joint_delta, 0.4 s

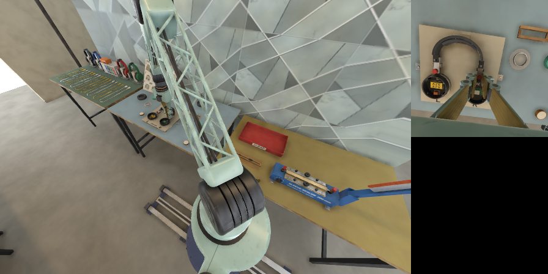R joints 33 52 93 0 34 57, 738 -460 53, 0 0 -100, -100 0 0, 14. Torso joints 205. Base. Camera 20 143 792, 34 -57 -75, -86 -52 0

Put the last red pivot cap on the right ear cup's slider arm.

R500500500500500500515 B500500500
